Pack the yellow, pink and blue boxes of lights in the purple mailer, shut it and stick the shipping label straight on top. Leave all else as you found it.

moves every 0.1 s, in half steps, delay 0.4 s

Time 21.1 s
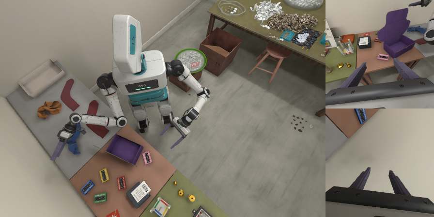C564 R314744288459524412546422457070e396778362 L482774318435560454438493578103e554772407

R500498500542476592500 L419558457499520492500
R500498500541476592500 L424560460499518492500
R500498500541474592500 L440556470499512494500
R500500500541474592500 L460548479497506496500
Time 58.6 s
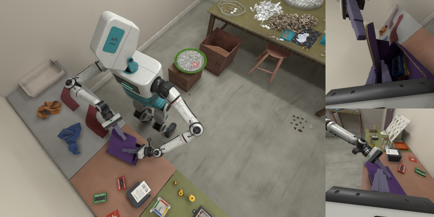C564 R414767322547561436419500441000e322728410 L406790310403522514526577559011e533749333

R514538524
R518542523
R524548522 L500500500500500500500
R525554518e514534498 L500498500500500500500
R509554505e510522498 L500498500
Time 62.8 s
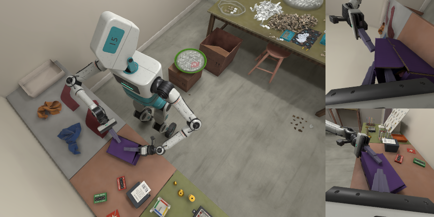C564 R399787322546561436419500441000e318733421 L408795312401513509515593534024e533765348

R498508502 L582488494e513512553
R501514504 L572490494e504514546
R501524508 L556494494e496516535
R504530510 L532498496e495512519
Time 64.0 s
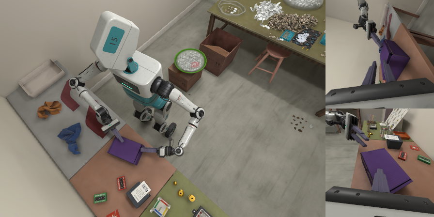C564 R401797326547561436419500441000e319741422 L439791310401513509515593534024e540769369

L500500500
hold
hold
R483482497502502502500e489472498 L510502474499494492516
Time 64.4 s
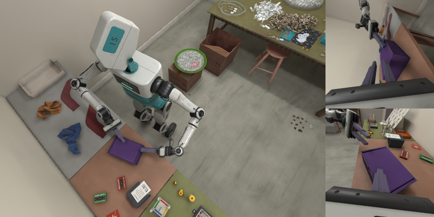C564 R403800326547561436419500441000e320744423 L439790310401512509515593534024e540769369

R464458494 L523502443497486484500
R435454487502504500500 L531502423496482478500
R412468483502506502500 L535504413496478474500
R414480483500506502500 L538502406496476474500
R431488488500504500500 L538502406496476474500
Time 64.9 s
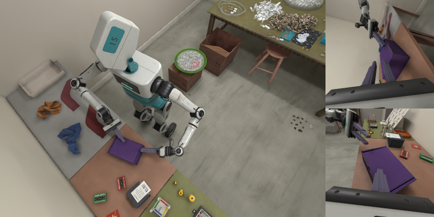C564 R401799327546562436419500441000e319742423 L440791307401515507516593534024e541768368

R462494492e493478507 L540504406493476473500
Re498486498 L538504406493476473500
R500502498 L534510403496476474500
L526520404496478476500
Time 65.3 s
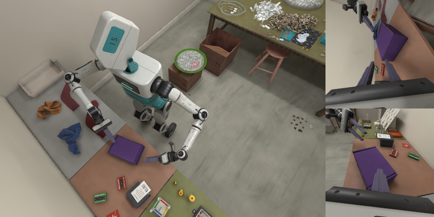C564 R384791323543562435417500445000e314730427 L447791289406532491527590535040e545760361

R500500500 L507528426495484485500
L489532451499492492500
L488522478
hold
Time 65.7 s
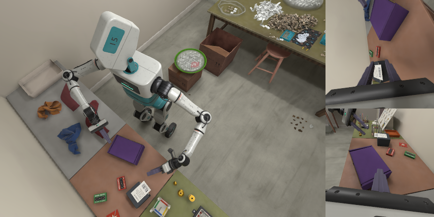C564 R379790322543562435416500445000e313727428 L456793264419551471540584537040e546749348

L498502502
hold
L498502498
L490502492
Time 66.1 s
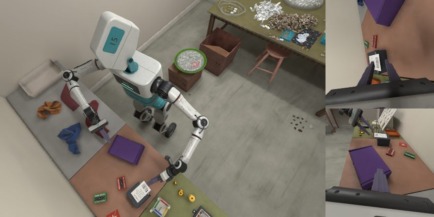C564 R379790322543563435416500445000e313727428 L455798255424555467543582539040e541751344

L481504485
L478504479
L478504479
L478502481
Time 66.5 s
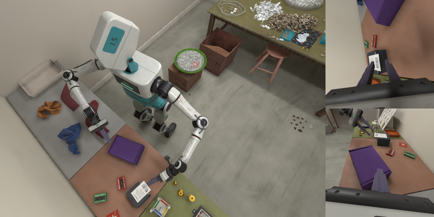C564 R380790322543562435416500445000e313727428 L455798255424555467543582539040e541751343

L483500483
L490500490
hold
hold
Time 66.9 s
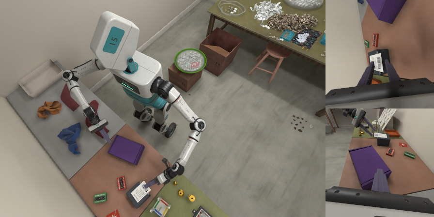C564 R379790322543562435416500445000e313727428 L450799251423555467543582539040e536754340

L500500500498500500460
hold
hold
hold
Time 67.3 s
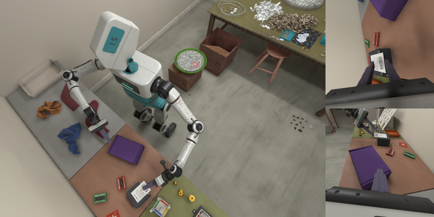C564 R380790322543562435416500445000e313727428 L448799249424555467543582539040e533755338

hold
hold
hold
L503510504502500498500
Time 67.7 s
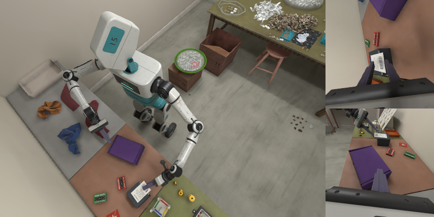C564 R380790322543562435416500445000e313727428 L448799249423555466542582538040e533755338

L503506504
L503486506
L505462507
L507442505
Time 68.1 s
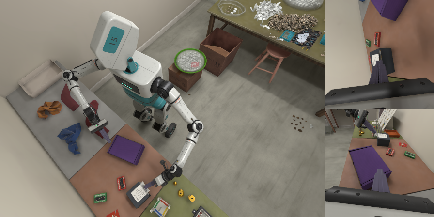C564 R379790323543562435416500445000e313727428 L447798249423554466542583537000e533755338

L505440505
L505444503
L505452503
L502472502
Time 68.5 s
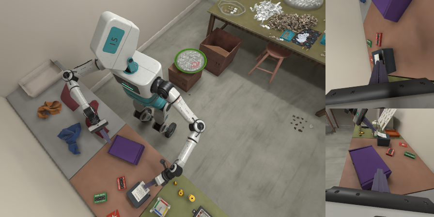C564 R380790322543562435416500445000e313727428 L448793249424555466543582538000e535752338

L500490500
hold
hold
L485500521500510500500
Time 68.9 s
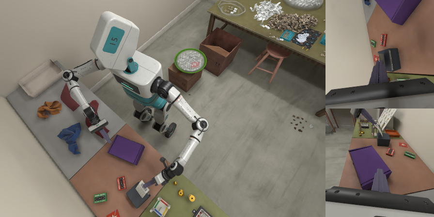C564 R380790322543562435416500445000e313727428 L449781250424555466543582538000e539745337

L471500542500520500500
L459498554500528500500
L454500563500532500500
L453498567500534500500
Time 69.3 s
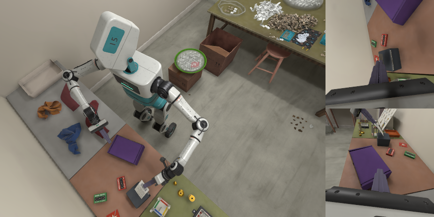C564 R380790322543562435416500445000e313727428 L449781251424555467543582538000e540745337

L453498569500536500500
L455498567500536500500
L456500564502536500500
L458498564502536500500
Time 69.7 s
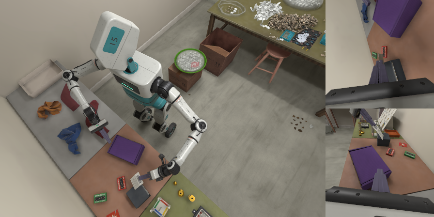C564 R379790322543562435416500445000e313727428 L440781264418555485550582527000e537747336

L456498564500534500500
L457498566500534500500
L459498566500536500500
L459498566500534500500
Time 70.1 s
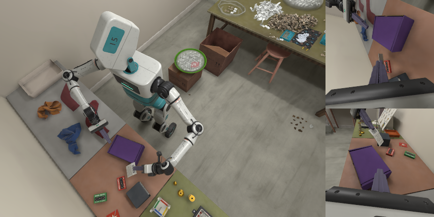C564 R380790322543562435416500445000e313727428 L430780278417556508556582513000e532750333

L459498566500534500500
L459498566502536500500
L460498564502534500500
L467500553500528500500
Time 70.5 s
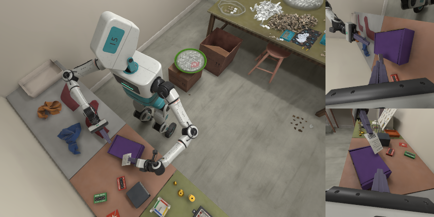C564 R380790322543562435416500445000e313727428 L420780293422556529558582497000e524754329

L475500541500520500500
L488498522500512500500
L497498507
hold
